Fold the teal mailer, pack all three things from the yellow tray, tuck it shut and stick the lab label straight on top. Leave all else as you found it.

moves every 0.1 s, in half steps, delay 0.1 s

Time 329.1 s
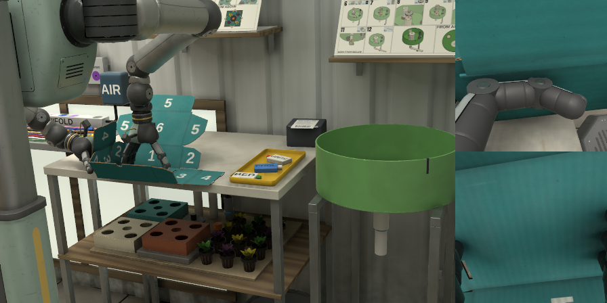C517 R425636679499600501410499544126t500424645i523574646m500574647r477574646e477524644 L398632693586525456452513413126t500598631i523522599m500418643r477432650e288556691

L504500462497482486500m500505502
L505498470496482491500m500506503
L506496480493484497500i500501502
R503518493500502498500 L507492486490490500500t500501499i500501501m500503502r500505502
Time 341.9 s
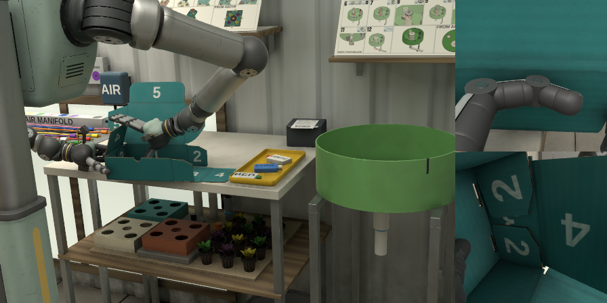C517 R411620684411538525465408515126t500431647i523599632m500599632r477599632e504547607 L405630683596515478477507403126t500586640i523521603m500420644r477424646e280564679

Lm500499499r500507503
Lt500490505i500500499m500501500r500510504
Lm500503501
Lm500506503r500512505
Rt500493498i500475515m500475515r500477514
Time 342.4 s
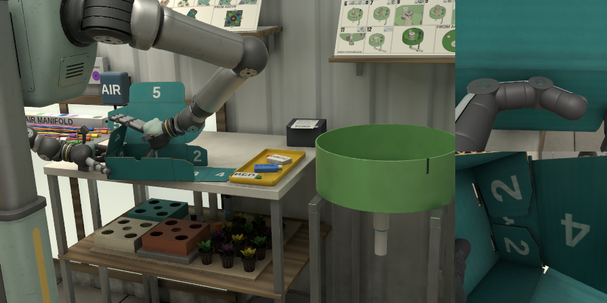C517 R411620684411538526465408515126t500431647i523599632m500599632r477599632e504547607 L405630683596516478477507403126t500583642i523522599m500418642r477422645e280564679

R497506497498498500500t500492497
R495506497t500491497m500480511r500480511 L504500499500498500500
R495506497499496496500t500490496r500488506 Lm500501501
R495510495499494494500t500490496i500496502m500494502r500488505 Lm500502502
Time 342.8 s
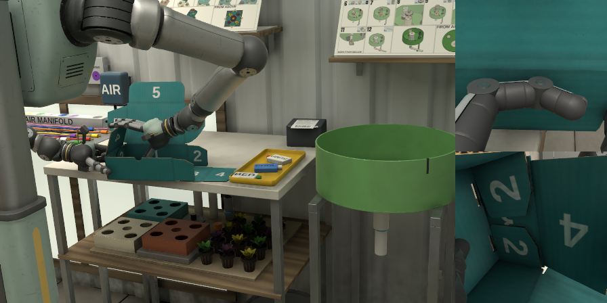C517 R411620685411539524464408515126t500429647i523577646m500578645r477582643e504546609 L404630683596516478477507403126t500583642i523522599m500419643r477422645e280564679

R495510495497496495500t500490495i500496501r500487505 Lm500503502
R497512495497498495500t500490495i500496501m500495502r500486505 L506498499m500506504
R499512494497498497500m500496502r500487505 Lm500509504
Rt500491496i500498501m500496502r500487505 Lm500508504
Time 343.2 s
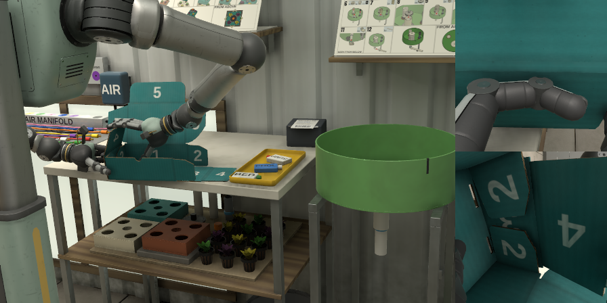C517 R410619685412541522461409515126t500426646i523574646m500575646r477579644e504545610 L404630683596516479477507403126t500583642i523522599m500416643r477422646e279564679

Rt500491496r500487505
Rm500496502r500486506
Rt500491495r500486505
Rt500491495m500496501r500485505
Rt500491495
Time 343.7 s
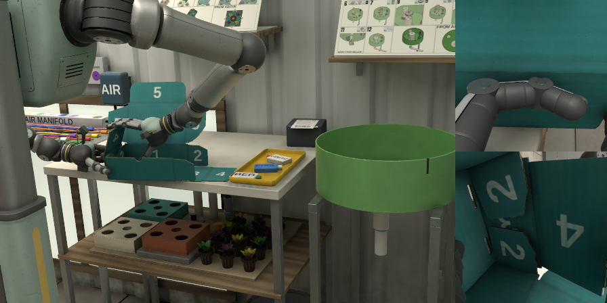C517 R410619685411541522462409514126t500425645i523573647m500575647r477577645e504545610 L404630683597516479478507403126t500583641i523522599m500417643r477422646e279564679

Rm500496501r500486505
Ri500501500m500500501
R501512494t500489495m500502500
Rm500503499r500497502
